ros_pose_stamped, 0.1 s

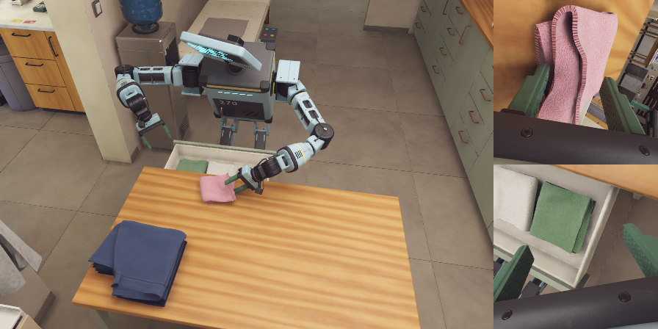R 431 -324 910, 12 41 -90, 51 -81 -29, 98. L 604 66 844, 13 -81 -57, 9 -56 82, 56. Base. Camera 1671 326 2033, -71 -13 -69, -17 98 0
right_pose: {position: {x: 0.4311, y: -0.3235, z: 0.9095}, orientation: {x: -0.943, y: -0.250, z: -0.115, w: 0.186}}
right_gripper: {position: 0.0985}
left_pose: {position: {x: 0.6041, y: 0.0659, z: 0.8445}, orientation: {x: 0.883, y: 0.071, z: 0.038, w: 0.463}}
left_gripper: {position: 0.0560}
base: {forward: 0.0000, left: 0.0000, turn_left: 0.000}

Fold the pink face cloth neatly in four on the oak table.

right_pose: {position: {x: 0.4312, y: -0.3233, z: 0.9095}, orientation: {x: -0.943, y: -0.250, z: -0.115, w: 0.186}}
left_pose: {position: {x: 0.6059, y: 0.0535, z: 0.8472}, orientation: {x: 0.886, y: 0.071, z: 0.039, w: 0.457}}
base: {forward: 0.0001, left: -0.0002, turn_left: 0.000}
